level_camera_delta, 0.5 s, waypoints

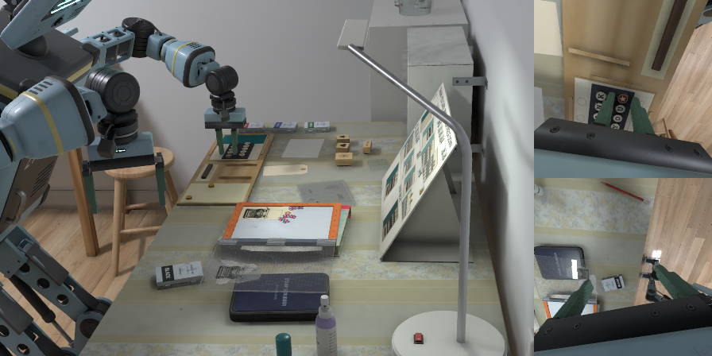R -290 555 1218, -2 100 -2, -98 -2 -18, 110. L -168 774 2016, -1 100 1, -99 -1 16, 29. Base. Camera 808, -3 40 92, 100 7 0

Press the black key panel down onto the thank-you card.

R500500500500500500501 L498503546500500500521 B500500500
